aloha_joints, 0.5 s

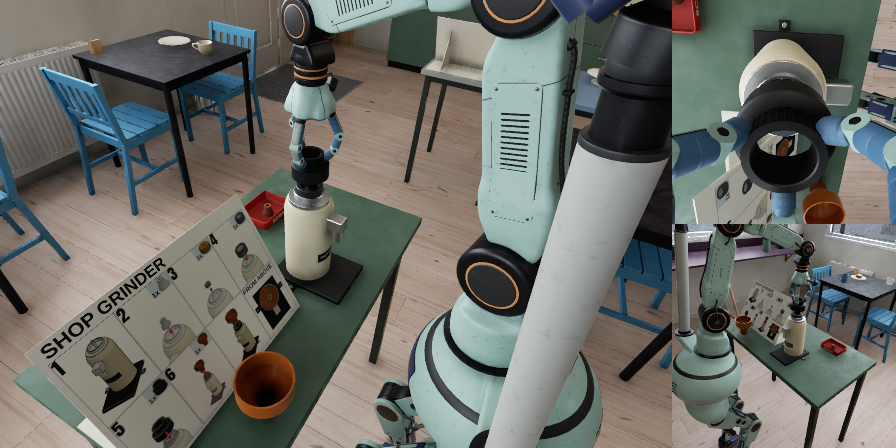R joints 16 0 105 2 67 -169, 382 -107 332, -1 -1 -100, -88 47 1, 49, tips 0 -32 146, 28 16 145, -29 16 146. Torso joints 259. Base. Camera 35 508 742, 32 -70 -64, -89 -46 6
[0.279, 0.006, 1.828, 0.036, 1.168, -2.946, 0.35, 0.000, -0.032, 0.146, 0.028, 0.016, 0.145, -0.029, 0.016, 0.146, 0.259, 0.000, 0.000, 0.000]

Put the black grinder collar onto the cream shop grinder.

[0.277, 0.031, 1.869, 0.039, 1.105, -2.945, 0.24, 0.000, -0.013, 0.139, 0.003, 0.004, 0.134, -0.005, 0.001, 0.135, 0.259, 0.000, 0.000, 0.000]
